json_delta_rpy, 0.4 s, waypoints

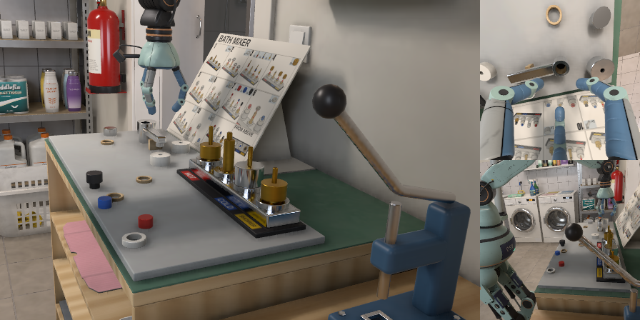R 575 260 100, 1 -1 -100, 66 75 0, 59, tips 0 -37 147, 32 19 146, -33 18 147. Base. Camera 239 -889 325, 42 86 -28, 91 -42 5

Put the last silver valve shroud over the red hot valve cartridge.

{"arm": {"position": {"x": -4.7, "y": 84.3, "z": -24.9}, "rotation": {"roll": 0.3, "pitch": -0.1, "yaw": 0.1}, "grip": 0.42, "thumb": {"thumb_x": 0.0, "thumb_y": 0.3, "thumb_z": 0.0}, "index": {"index_x": -0.7, "index_y": -0.5, "index_z": 0.0}, "middle": {"middle_x": 0.1, "middle_y": -0.2, "middle_z": 0.0}}}
